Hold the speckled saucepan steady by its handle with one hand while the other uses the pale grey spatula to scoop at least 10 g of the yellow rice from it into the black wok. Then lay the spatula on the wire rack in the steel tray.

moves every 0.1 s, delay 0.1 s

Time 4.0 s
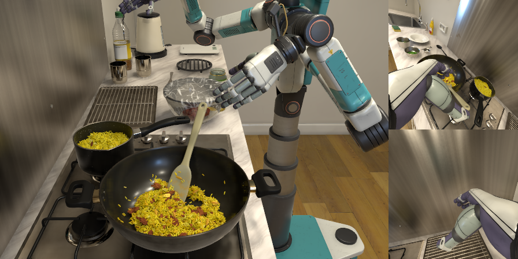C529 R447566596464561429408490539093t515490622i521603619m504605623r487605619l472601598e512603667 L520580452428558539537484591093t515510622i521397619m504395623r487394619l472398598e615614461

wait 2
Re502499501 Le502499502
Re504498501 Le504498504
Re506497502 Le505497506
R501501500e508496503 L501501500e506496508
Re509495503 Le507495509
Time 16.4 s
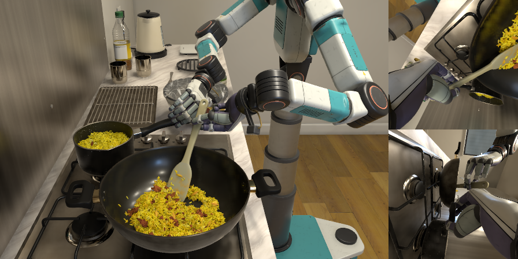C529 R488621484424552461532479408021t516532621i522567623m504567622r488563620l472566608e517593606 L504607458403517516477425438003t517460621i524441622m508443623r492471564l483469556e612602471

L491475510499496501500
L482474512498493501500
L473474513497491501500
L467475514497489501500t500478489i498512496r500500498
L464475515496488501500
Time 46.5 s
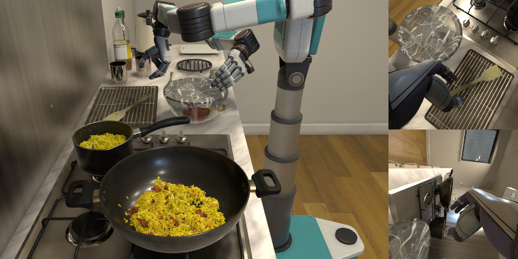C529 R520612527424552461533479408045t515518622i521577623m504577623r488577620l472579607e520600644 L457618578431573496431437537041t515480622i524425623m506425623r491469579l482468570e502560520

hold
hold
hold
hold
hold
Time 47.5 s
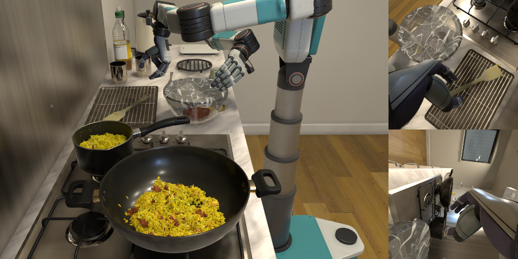C529 R520612527424552461533479408045t515518622i521577623m504577623r488577620l472579607e520600644 L457618578431573496431437537041t515480622i524425623m506425623r491469579l482468570e502560520

hold
hold
hold
hold
hold
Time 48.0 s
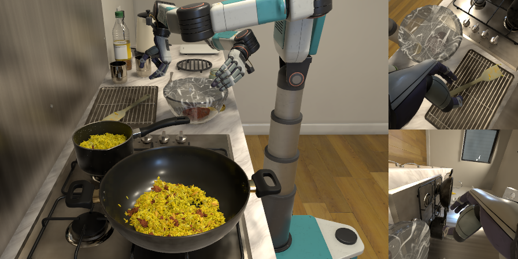C529 R520612527424552461533479408045t515518622i521577623m504577623r488577620l472579607e520600644 L457618578431573496431437537041t515480622i524425623m506425623r491469579l482468570e502560520

hold
hold
hold
hold
hold
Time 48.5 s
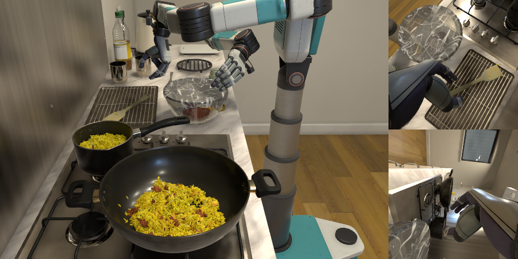C529 R520612527424552461533479408045t515518622i521577623m504577623r488577620l472579607e520600644 L457618578431573496431437537041t515480622i524425623m506425623r491469579l482468570e502560520

done
